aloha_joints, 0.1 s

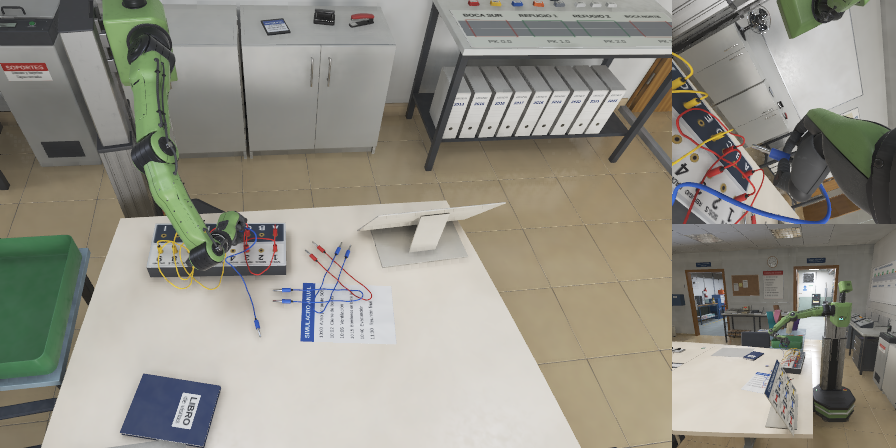R joints -49 80 42 98 12, 232 -580 224, 57 26 -78, 11 91 39, 1, tips 18 35 106, 19 57 107, 7 45 63, -10 43 56. Torso joints 757. Base. Camera 143 -1479 1358, 25 58 -77, 95 -30 8
[-0.857, 1.389, 0.733, 1.719, 0.214, 0.01, 0.018, 0.035, 0.106, 0.019, 0.057, 0.107, 0.007, 0.045, 0.063, -0.010, 0.043, 0.056, 0.757, 0.000, 0.000, 0.000]

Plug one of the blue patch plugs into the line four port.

[-0.853, 1.351, 0.762, 1.704, -0.039, 0.00, 0.021, 0.054, 0.094, 0.023, 0.038, 0.095, 0.007, 0.045, 0.063, -0.010, 0.043, 0.056, 0.757, 0.000, 0.000, 0.000]
